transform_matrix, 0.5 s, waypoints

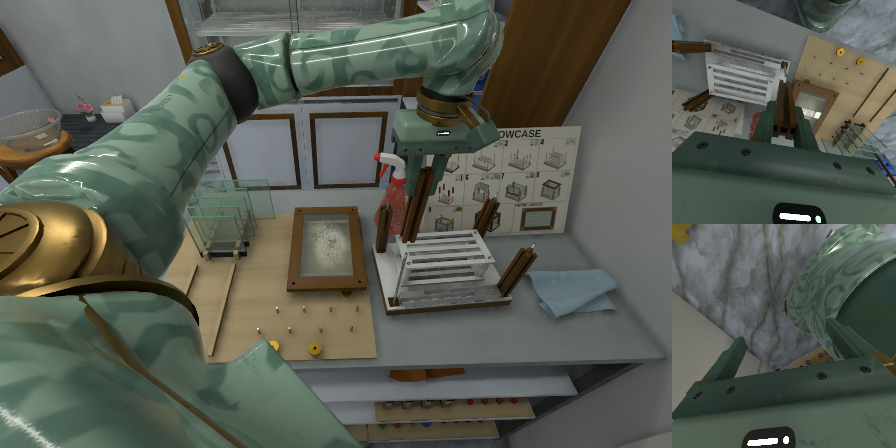R -9 -254 641, 1 0 -100, -32 95 -1, 110. L 463 226 1214, -2 1 -100, -76 65 2, 24. Base. Camera 87 55 1517, 51 49 -71, 69 -72 0
right matrix: -0.947 -0.322 0.010 -0.009 -0.322 0.947 -0.002 -0.254 -0.009 -0.005 -1.000 0.641; gripper: 0.110
left matrix: -0.653 -0.757 -0.017 0.463 -0.758 0.653 0.008 0.226 0.005 0.018 -1.000 1.214; gripper: 0.024
base: 0.000 0.000 0.000

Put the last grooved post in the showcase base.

right matrix: -0.947 -0.322 0.011 -0.009 -0.322 0.947 -0.003 -0.254 -0.010 -0.006 -1.000 0.641
left matrix: -0.651 -0.759 -0.009 0.461 -0.759 0.651 0.003 0.225 0.004 0.009 -1.000 1.203; gripper: 0.019
